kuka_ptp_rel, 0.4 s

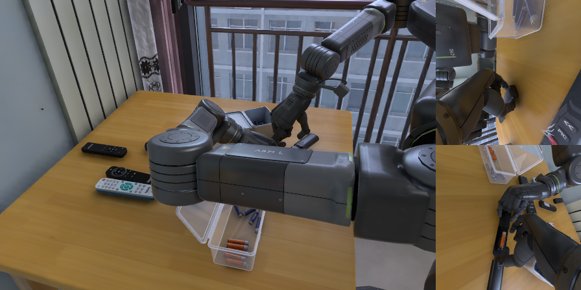R joints 113 41 -112 121 83 -48 15, 417 -77 48, -4 -17 -98, 39 90 -18, 22, tips 17 21 107, 17 72 108, 6 43 75, -10 40 66, -21 39 59. L joints 95 25 -105 80 142 -78 -157, 429 5 13, -5 -65 -76, 100 -8 0, 17, tips 12 -25 124, 14 -69 125, 7 -45 62, -10 -43 55, -22 -42 51. Torso joints 173. Base. Camera 54 589 573, 56 -59 -58, -75 -66 -5

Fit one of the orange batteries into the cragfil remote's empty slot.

R: PTP_REL {A1 -2.34, A2 -0.52, A3 1.23, A4 6.44, A5 -20.78, A6 -7.95, A7 34.27}
R: GRIP(7.2)
R: SET_thumb({thumb_x 0.4, thumb_y 7.4, thumb_z 0.1})
R: SET_index({index_x 0.7, index_y -7.6, index_z 0.8})
L: GRIP(2.3)
